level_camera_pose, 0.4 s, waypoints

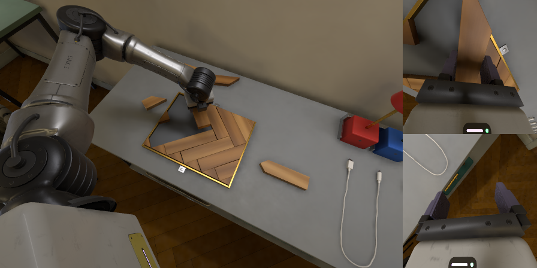R 428 486 -238, 44 88 20, 42 0 -91, 94. L -14 580 417, -8 97 24, 95 1 30, 48. Base. Head 56 63. Camera 652, 0 89 45, 100 0 0
R607621191544588520542500409094 L496645354492597524595501530048 B500500500 E500500

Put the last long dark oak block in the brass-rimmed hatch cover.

R607622191544588521542500409094 L497647354491596525595500532038
